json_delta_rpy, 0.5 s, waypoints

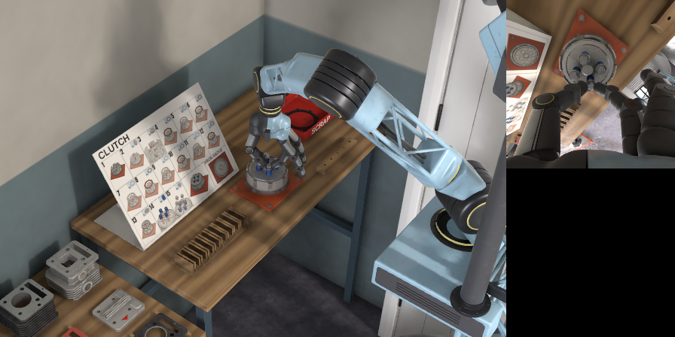R 632 49 117, 0 0 -100, -86 -52 0, 9, tips 0 -17 175, 30 94 176, 0 15 177, -30 98 176. Base. Camera -359 1367 1486, 47 -60 -65, -78 -63 1

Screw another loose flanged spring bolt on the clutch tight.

{"arm": {"position": {"x": 0.0, "y": -0.4, "z": 3.0}, "rotation": {"roll": 0.0, "pitch": 0.1, "yaw": 46.1}, "grip": 0.08, "thumb": {"thumb_x": 0.0, "thumb_y": -1.5, "thumb_z": 0.0}, "index": {"index_x": 0.0, "index_y": 8.7, "index_z": -3.6}, "middle": {"middle_x": 0.0, "middle_y": 0.3, "middle_z": -0.5}, "ring": {"ring_x": 0.0, "ring_y": 7.6, "ring_z": -4.1}}}
